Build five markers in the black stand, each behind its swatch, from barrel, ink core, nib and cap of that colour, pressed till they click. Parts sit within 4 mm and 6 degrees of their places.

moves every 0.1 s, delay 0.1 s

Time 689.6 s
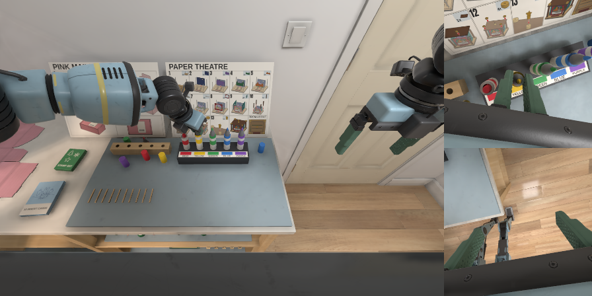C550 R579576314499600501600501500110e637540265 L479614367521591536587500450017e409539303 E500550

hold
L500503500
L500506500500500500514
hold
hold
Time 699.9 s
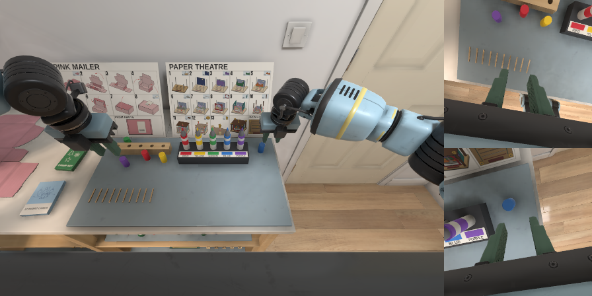C550 R544623365500597522600500500036e599561299 L426594324500598518600500500031e367527265 E500550

R493514512 L488507487
hold
hold
R500500500
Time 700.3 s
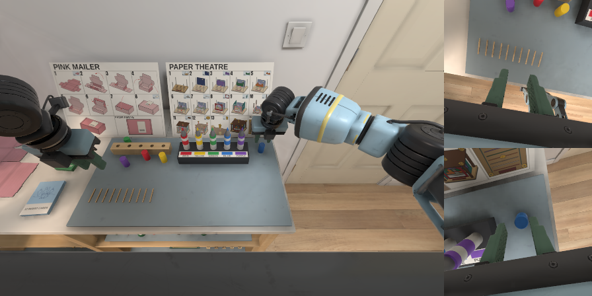C550 R540630371500597526600500500036e592565301 L419597317500598518600500500031e362531257 E500550

R500501500
R501507501
R504515502
R503521501
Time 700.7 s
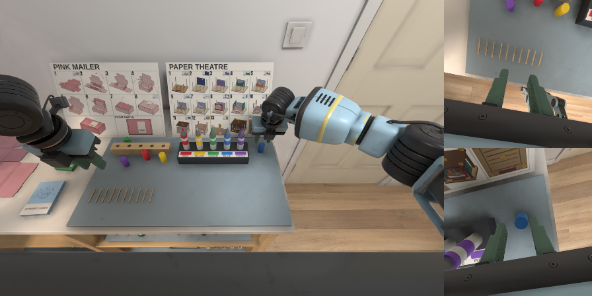C550 R540631371500597526600500500036e592565301 L419597317500598517600500500031e362531257 E500550

R501522500 L500500500
R500517500
R500510500
R500504500
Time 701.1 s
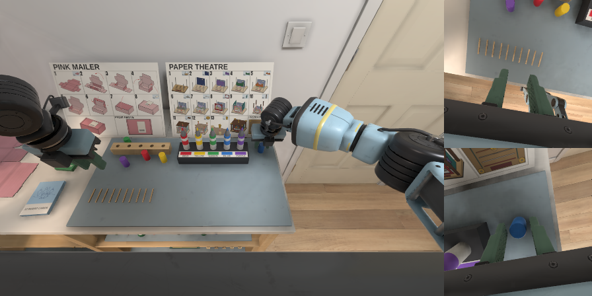C550 R541639371500597526600500500036e590569300 L419597317500598517600500500031e362531257 E500550

hold
hold
R500500500500500500464
hold
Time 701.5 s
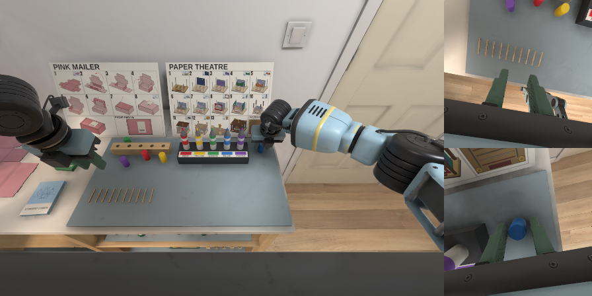C550 R541640371500597526600500500036e590570300 L419597317500598517600500500031e362531257 E500550

hold
hold
R500497500
R500486500
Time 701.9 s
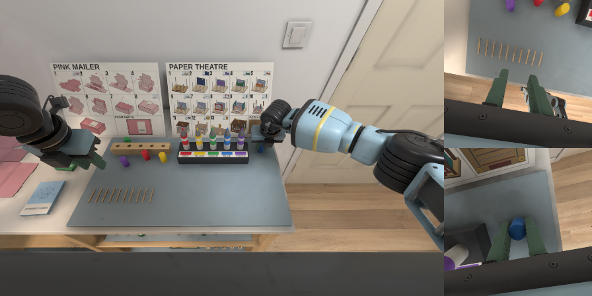C550 R541640371500597526600500500023e590570300 L419597317500598517600500500031e362531257 E500550

R499472500
R497461500
R495455500
R490453499
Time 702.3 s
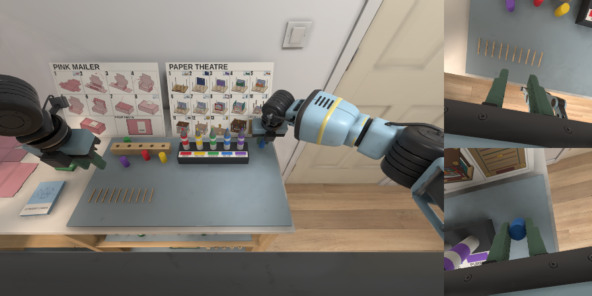C550 R541630371500597526600500500023e592565301 L419597317500598517600500500031e362531257 E500550

R486455498
R479457498
R473460498
R466466497
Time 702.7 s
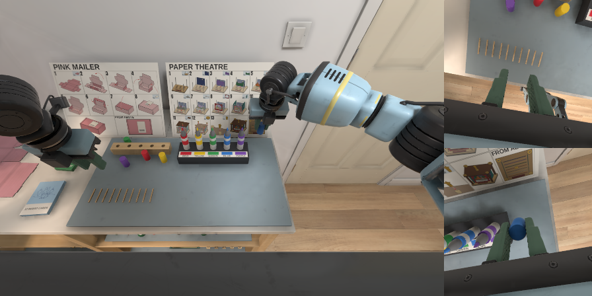C550 R534610370500597526600500500023e590556303 L419597317500598517600500500031e362531257 E500550

R461474497
R457484496
R457493496
R463502496
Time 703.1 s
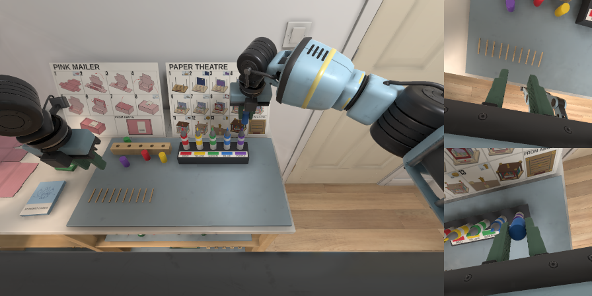C550 R518599369500597526600500500023e579550307 L419597317500598517600500500031e362531257 E500550

R473507497
R485506498
hold
hold
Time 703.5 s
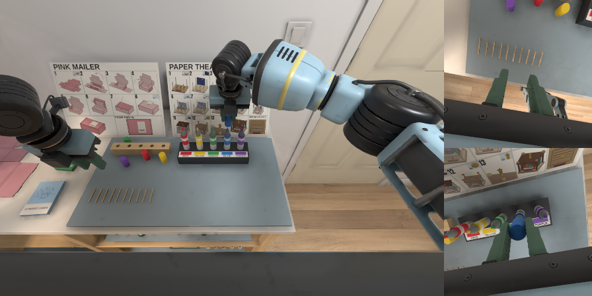C550 R506600367500597526600500500023e569550308 L419597317500598517600500500031e362531257 E500550

hold
R501505500
R501510500
R501517500
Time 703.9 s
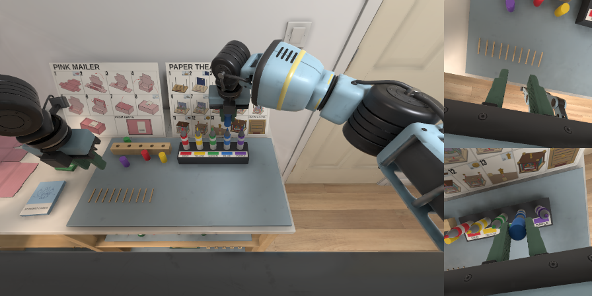C550 R506601368500597526600500500023e569550308 L419597317500598517600500500031e362531257 E500550

R500522500
R499522500
R500517500
R500514501
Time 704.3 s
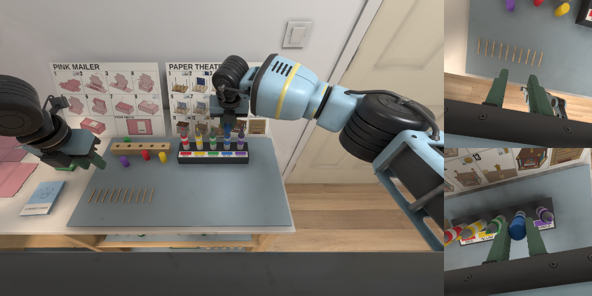C550 R506609367500597526600500500023e568555308 L419597317500598517600500500031e362531257 E500550

R500513501
R500513501
R501516500
R501517501
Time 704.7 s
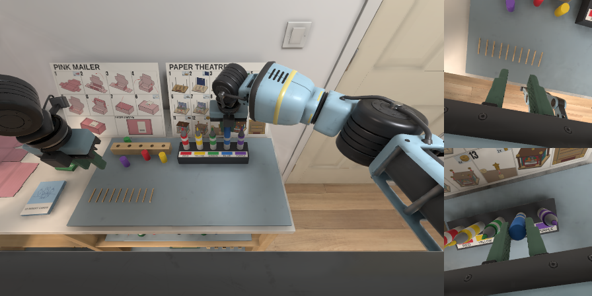C550 R506613369500596527600500500023e568557308 L419597318500598518600500500031e362531258 E500550

R501515501
R501506499
R501496498
R501494499
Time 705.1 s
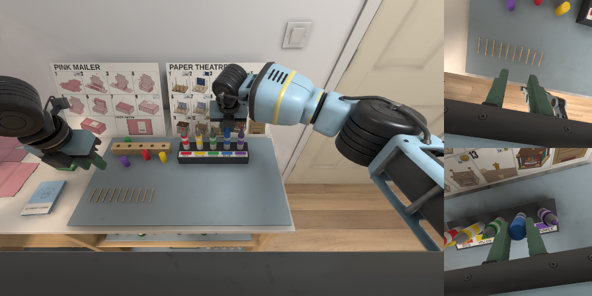C550 R506613368500596527600500500023e568556308 L419597317500599517600500500031e362531258 E500550

hold
hold
R500499500
hold
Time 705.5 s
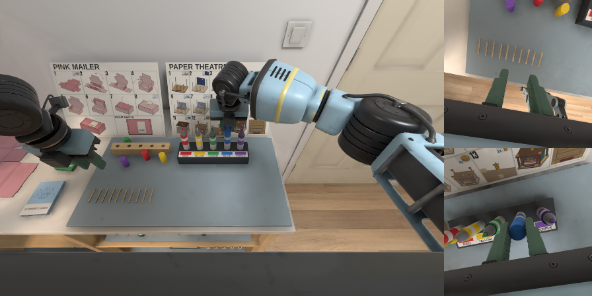C550 R506611368500597526600500500023e568555307 L419596317500598518600500500031e362531257 E500550

R500501500
R500504500
R500506500500500500513
hold
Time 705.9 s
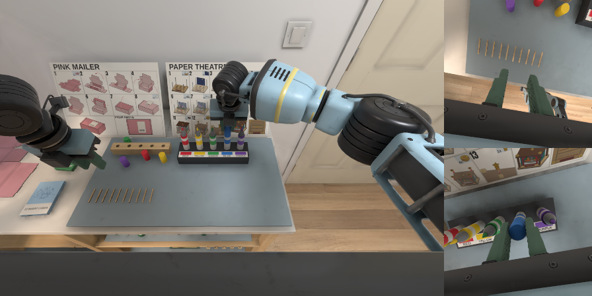C550 R506612368500597526600500500023e568556307 L419597317500598517600500500031e362531257 E500550

hold
hold
R500494499 L499504504500500500505
R500479499 L495514515501500500500
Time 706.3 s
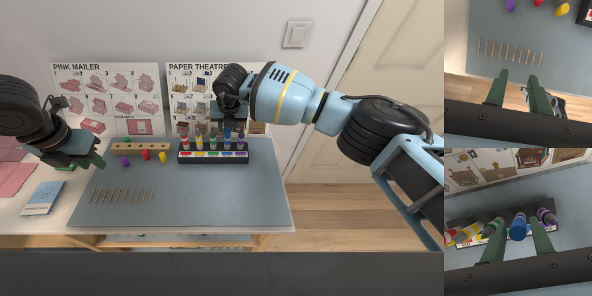C550 R506613368500597526600500500036e568556307 L419597317500598517600500500031e362531257 E500550

R503463499 L491524527502500500500
R507453497499500500500 L489532535502500500500
R513450492 L488535539503500500500e511506522
R522453486499500500500 L487536540503500500500e513508524
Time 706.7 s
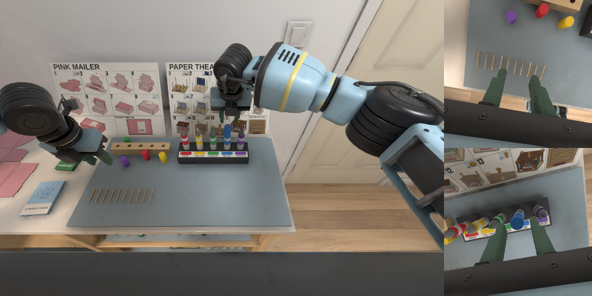C550 R508599367500597526600500500036e571549308 L416606327500598519600500500036e365533263 E500550

R531459480498500500500 L487536540503500500500e514510524
R538469476 L488538538503500500500e515513524
R542474474 L489535536504500500500e515514522
R545482471498500499500 L491532529503500500500e514515519
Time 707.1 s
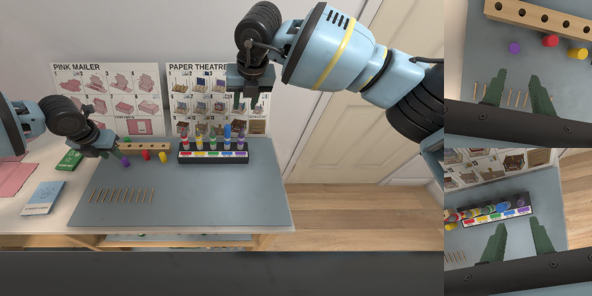C550 R520581359499597524600501500036e585541306 L411622344500597523600500500036e371537274 E500550

R546487470 L494523520e510512513
R547493469498500500500 L497511510502500500500e505506506
R548498469
R548501469498500500500 L500499500
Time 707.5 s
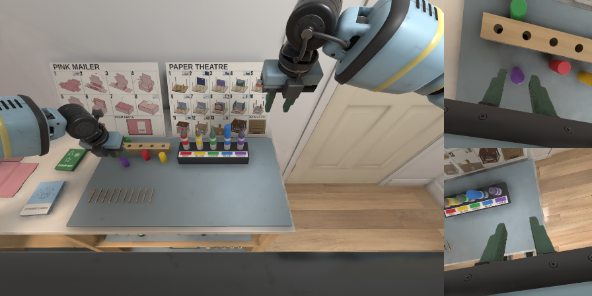C550 R539575346500597523600500500036e605539297 L408632353500597525600500500036e375542279 E500550

R548507469
R547510469498501500500
R546513470498501499500
R545517470498500499500
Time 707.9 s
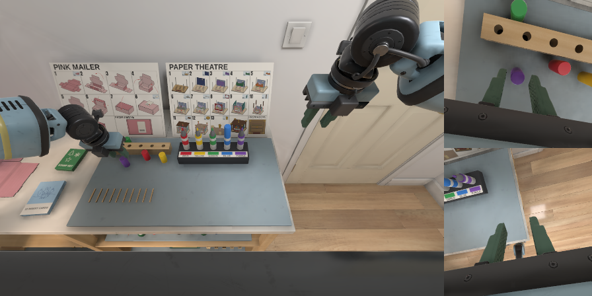C550 R559577333499598521600501500036e624542283 L408632353500597526600500500036e375542279 E500550

R543522471498500500500
R539528474498500500500
R532532479
R522534486499500500500
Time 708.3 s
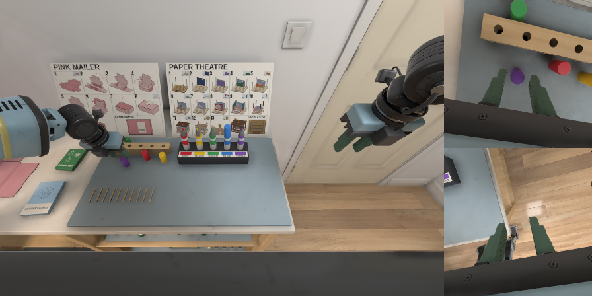C550 R578586321500598519600500500036e638545264 L408632353500597526600500500036e375542279 E500550

R511528492499500500500
R504515497
hold
hold
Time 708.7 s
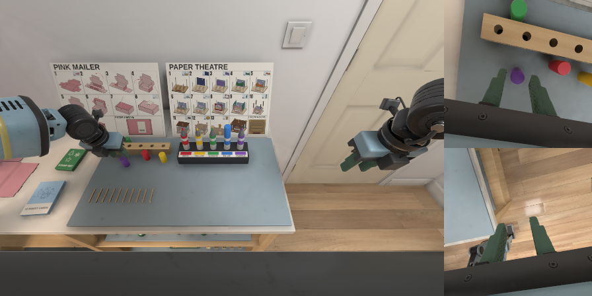C550 R584597317500598518600500500036e642548256 L408632353500597526600500500036e375542279 E500550

L501504499
R500500500 L501510499
L501517500
L501520501
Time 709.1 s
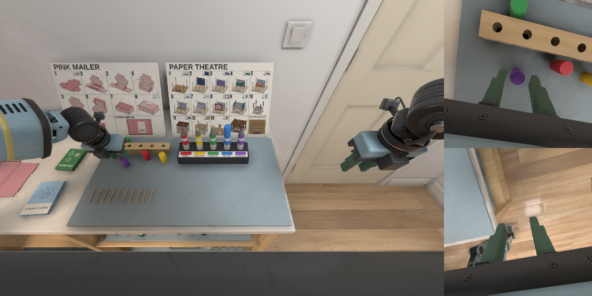C550 R584597317500598518600500500036e641548256 L408635353500597526600500500036e375543280 E500550

L500516500
L500510500
hold
L500501500
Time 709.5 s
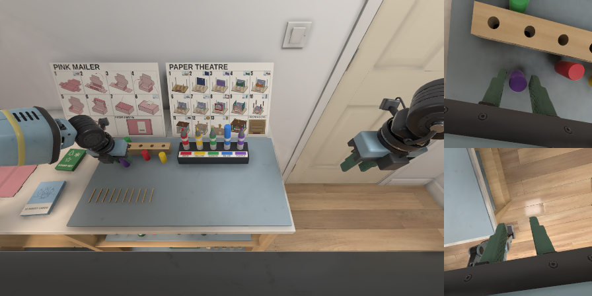C550 R584597317500598518600500500036e642548256 L408641353500597526600500500036e377547281 E500550

L500500500500500500464
hold
hold
hold
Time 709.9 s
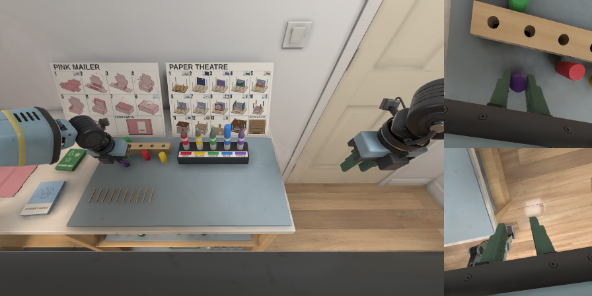C550 R584597317500598518600500500036e642548256 L408641353500597526600500500023e377547281 E500550

L500497500
L503485500500502500500
L507472501500504500500e497485498
L519464502499506500500e501481501
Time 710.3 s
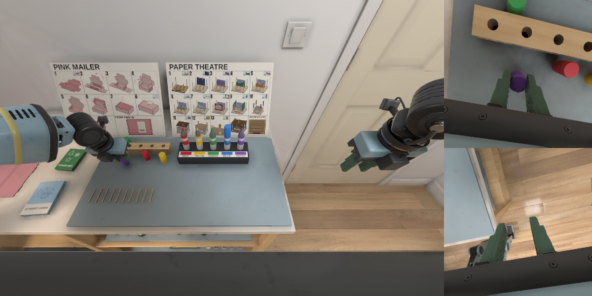C550 R584597317500598518600500500036e642548256 L409636353501596526600500498023e376546281 E500550

L531463503498508500500e507483507
L540465506499509500500e512484511
L543471505499510500500e516486515
L545473506500510500500e519487516
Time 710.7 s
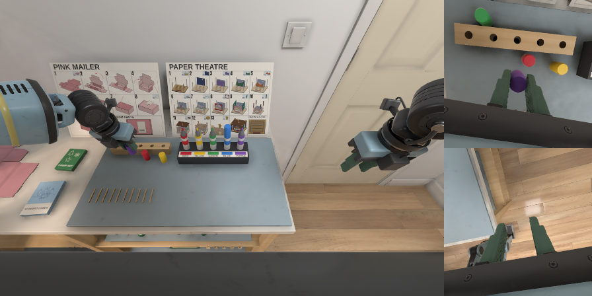C550 R584597317500598518600500500036e642548256 L423621355503597524599500486023e379538283 E500550

L547476506499510500500e523488518
L548478506499509500500
L548481505500509500500
L549481506500509500500
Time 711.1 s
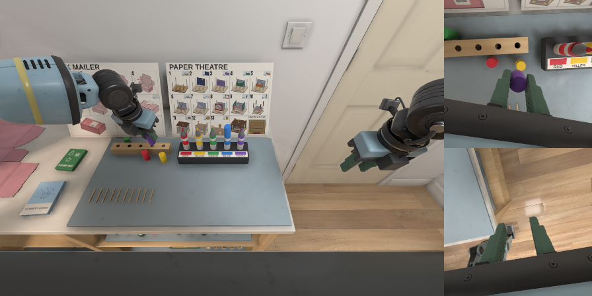C550 R584597317500598518600500500036e641548256 L443611357507597523596500472023e388533291 E500550

L550482507500510500500e532491518
L550484507500510499500
L551485506500509499500
L551487506500509500500
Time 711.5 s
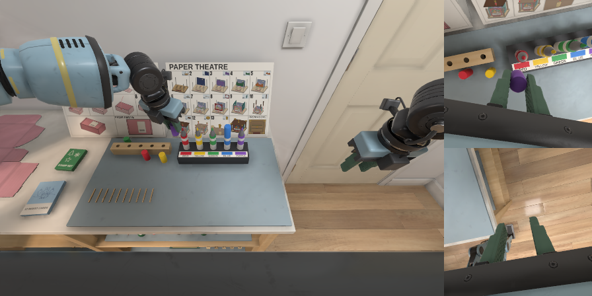C550 R584597317500598518600500500036e641548256 L464603360510597521591500458023e401530298 E500550

L551487506501510500500e539497514
L551488506501510499500e540497512
L552489507501509499500e542500510
L552492507501509500500e546504509
